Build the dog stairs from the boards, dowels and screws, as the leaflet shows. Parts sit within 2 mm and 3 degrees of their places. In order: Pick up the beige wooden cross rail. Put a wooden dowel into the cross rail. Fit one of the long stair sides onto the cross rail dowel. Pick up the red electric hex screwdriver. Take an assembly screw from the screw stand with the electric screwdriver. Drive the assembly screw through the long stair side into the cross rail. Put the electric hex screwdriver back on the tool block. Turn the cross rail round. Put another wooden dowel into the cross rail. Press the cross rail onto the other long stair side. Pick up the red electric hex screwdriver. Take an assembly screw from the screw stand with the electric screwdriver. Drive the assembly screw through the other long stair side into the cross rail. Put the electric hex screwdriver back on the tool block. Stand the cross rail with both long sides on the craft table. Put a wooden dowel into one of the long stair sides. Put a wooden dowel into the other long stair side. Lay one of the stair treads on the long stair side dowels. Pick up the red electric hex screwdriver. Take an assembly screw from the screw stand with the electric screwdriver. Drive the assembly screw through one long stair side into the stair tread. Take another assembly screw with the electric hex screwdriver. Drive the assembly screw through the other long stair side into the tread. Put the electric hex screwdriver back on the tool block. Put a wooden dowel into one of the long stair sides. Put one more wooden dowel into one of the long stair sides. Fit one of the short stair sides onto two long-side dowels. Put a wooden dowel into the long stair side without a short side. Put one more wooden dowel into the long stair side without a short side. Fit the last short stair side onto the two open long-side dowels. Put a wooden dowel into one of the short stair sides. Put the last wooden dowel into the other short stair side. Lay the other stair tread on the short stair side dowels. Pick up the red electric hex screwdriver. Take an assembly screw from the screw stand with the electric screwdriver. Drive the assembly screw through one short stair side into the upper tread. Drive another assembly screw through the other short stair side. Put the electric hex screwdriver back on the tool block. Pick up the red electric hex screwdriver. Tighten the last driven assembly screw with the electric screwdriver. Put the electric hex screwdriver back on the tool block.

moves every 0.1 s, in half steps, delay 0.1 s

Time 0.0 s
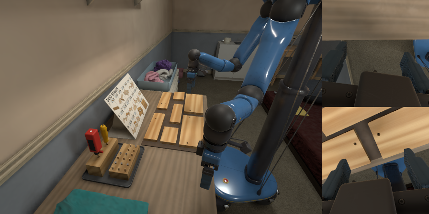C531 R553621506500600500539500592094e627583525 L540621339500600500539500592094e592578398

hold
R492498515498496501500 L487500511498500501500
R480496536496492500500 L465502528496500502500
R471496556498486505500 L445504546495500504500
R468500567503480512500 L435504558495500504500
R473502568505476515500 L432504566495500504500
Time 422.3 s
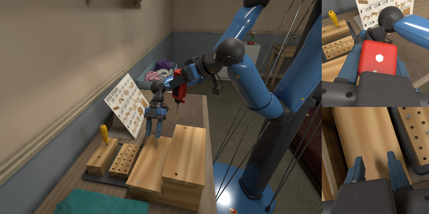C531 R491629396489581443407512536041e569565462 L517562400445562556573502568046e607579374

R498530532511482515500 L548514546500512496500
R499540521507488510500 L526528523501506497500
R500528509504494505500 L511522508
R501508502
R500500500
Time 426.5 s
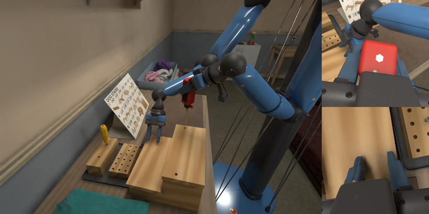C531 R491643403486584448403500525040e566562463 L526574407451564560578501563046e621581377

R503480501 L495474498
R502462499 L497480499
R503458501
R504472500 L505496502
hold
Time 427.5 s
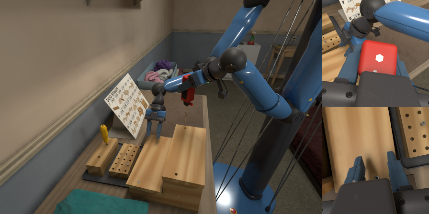C531 R491636403487585449403500525041e570566464 L525570407451564560578500563046e618581377

R500500500 L507496501
hold
L503498501
hold
hold
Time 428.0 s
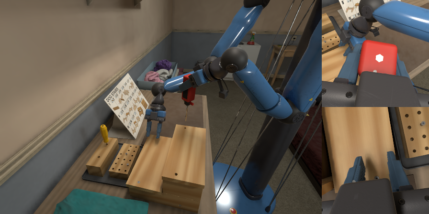C531 R491636403487585449403500525041e569565464 L526570407451564560578500563046e619581377

B501498498
B504490490
B510477476
B515464462
B519454451
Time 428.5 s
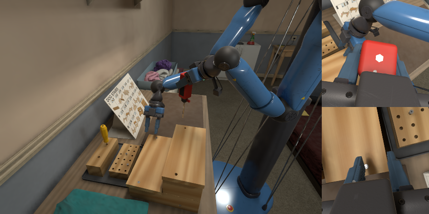C531 R485636420483585451405499531041e567565478 L521570421455563564582500558046e610581387

B521448445
B521448445
R503498501500500500500 B519452449
R507494492 B516460457
B511473470
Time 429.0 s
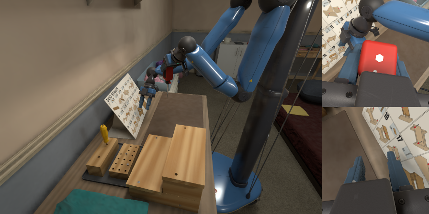C531 R473637476475585453412501548041e565565511 L508571472468564569591500542046e593581415

B505487485
hold
hold
hold
hold
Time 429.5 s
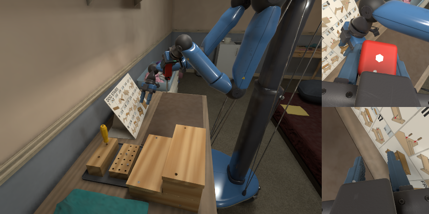C531 R473636486473585455414500552041e566565522 L508570479470563571592500538046e588581425

hold
hold
hold
hold
hold
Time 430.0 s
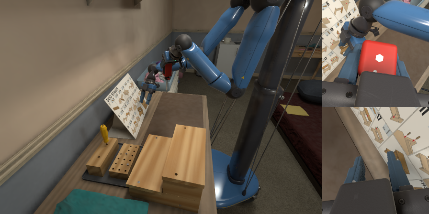C531 R473636487473585455414500552041e566565522 L508570481470564571592500538046e588581425

L475506481502492499500
L446516470502484499500
L430524460502478499500
L423528450502474499500
L420528441502472499500
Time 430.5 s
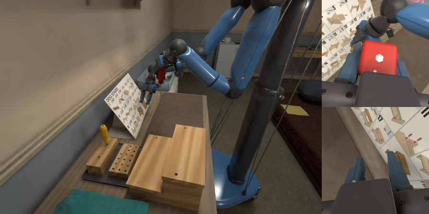C531 R473636486473585455414500552041e566565522 L496575473462563568587499550046e586581424

R500498496501498502500 L423528433502472499500
R496488473504492505500 L428530428500472500500
R490478447507482510500 L433530426500472500500
R487470426511476515500 L437530424500472500500
R486464416512474516500 L440532422500474500500
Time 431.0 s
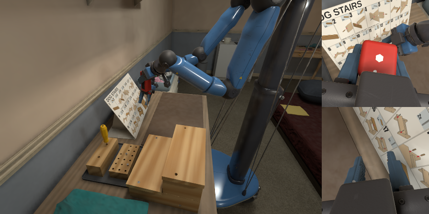C531 R472633479473585455410494543041e564564520 L476583454447562557571497570046e580580423

R490460409511472519500 L445532418500474500500
R493460408511470519500 L450532413500474500500
R498460408511472519500 L455532411498474501500
R502456406511472519500 L460532408498474501500
R508458405510472517500 L467532407498474501500
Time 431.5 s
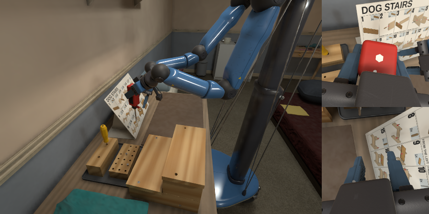C531 R470622451469585458405472513041e561558506 L460594429434562541551497586046e575579419

R508456405509472518500 L470532406497474499500
R513456407509472518500 L474532404497476499500
R517456410509474518500 L478532404497476499500
R516462423506478517500 L485534408496476500500
R515470439503484512500 L489532417496478500500
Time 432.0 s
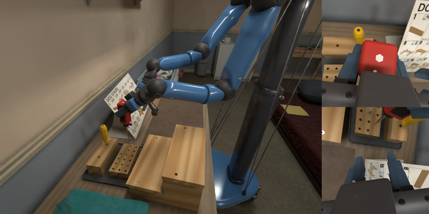C531 R473610426466583457411456487041e561553494 L453604403427564524530499595046e572578414

R509482467501492506500 L496532444498486501500
L499532474
L501520493500496500500
R501498502500500500500 L502504499
hold
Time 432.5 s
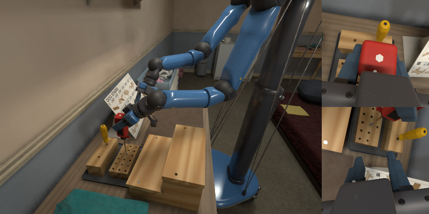C531 R474608422465582456413454484041e561552492 L452611395425564518523499597046e571577413

hold
R503500501
hold
hold
L501496502
hold
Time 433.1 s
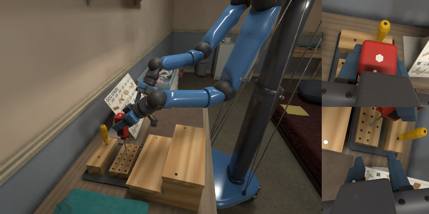C531 R474608422465583456413454484041e561552492 L453610395425564518523499597046e571577413

L503496501
hold
hold
L511498486
L519502475
L516510479
